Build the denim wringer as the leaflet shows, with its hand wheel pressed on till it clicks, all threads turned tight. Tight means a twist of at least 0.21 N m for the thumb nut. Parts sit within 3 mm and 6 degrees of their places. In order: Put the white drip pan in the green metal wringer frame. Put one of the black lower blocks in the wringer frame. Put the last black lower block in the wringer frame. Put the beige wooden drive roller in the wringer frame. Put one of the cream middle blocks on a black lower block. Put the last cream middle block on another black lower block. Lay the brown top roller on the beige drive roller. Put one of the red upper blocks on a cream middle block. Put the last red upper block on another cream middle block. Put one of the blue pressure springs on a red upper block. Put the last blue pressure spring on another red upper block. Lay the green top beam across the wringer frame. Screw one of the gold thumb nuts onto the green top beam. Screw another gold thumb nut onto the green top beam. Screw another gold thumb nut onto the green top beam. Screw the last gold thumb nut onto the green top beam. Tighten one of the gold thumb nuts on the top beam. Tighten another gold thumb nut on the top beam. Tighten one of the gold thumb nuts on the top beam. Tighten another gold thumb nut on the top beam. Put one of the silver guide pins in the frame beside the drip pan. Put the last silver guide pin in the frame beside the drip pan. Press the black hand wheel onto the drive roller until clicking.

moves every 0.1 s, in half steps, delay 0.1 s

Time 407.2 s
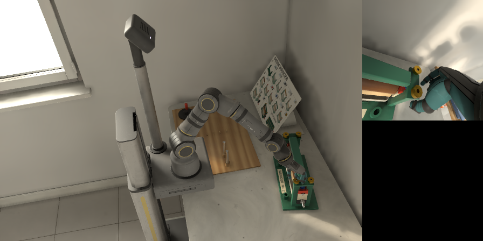C543 R579838502499600501586501449027t512512604i513567606m506536560e495753546

R502492498500396498500
R502492498502392498500
R504494500502396496500
R502494500502424496500
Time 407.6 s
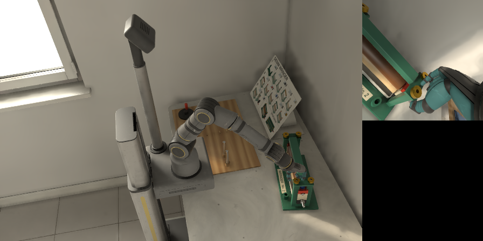C543 R578837502498600499600502504027t512512604i513567606m506536562e490752528

hold
R500500500502484498500
hold
hold
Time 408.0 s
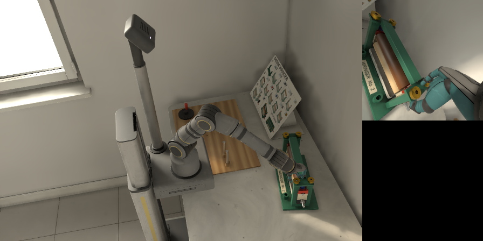C543 R579836502500600499596500530027t512512604i513567606m506536562e491754521

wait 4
R500500502
hold
hold
hold
